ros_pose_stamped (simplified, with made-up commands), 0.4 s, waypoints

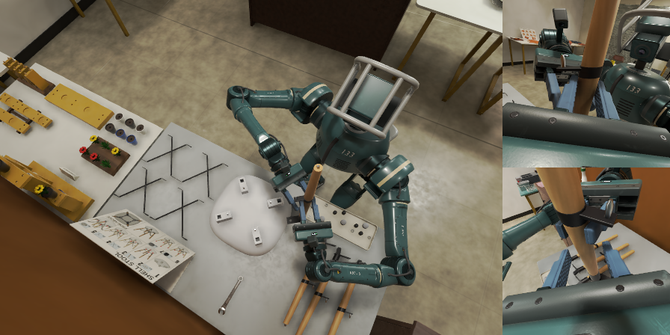R 383 111 1120, 6 94 -33, 100 -3 9, 50. L 380 121 1159, -52 -86 5, -86 51 -3, 27. Base. Camera 631 250 2003, -19 -36 -91, -81 58 -6
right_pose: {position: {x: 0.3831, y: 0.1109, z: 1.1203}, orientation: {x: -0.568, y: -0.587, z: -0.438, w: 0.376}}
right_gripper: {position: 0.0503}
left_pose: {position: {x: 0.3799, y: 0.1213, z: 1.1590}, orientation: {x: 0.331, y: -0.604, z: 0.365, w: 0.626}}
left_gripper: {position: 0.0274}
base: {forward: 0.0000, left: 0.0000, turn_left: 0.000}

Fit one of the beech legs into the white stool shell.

right_pose: {position: {x: 0.3845, y: 0.1233, z: 1.1152}, orientation: {x: -0.568, y: -0.587, z: -0.438, w: 0.375}}
left_pose: {position: {x: 0.3797, y: 0.1212, z: 1.1592}, orientation: {x: 0.331, y: -0.604, z: 0.365, w: 0.626}}
left_gripper: {position: 0.0003}
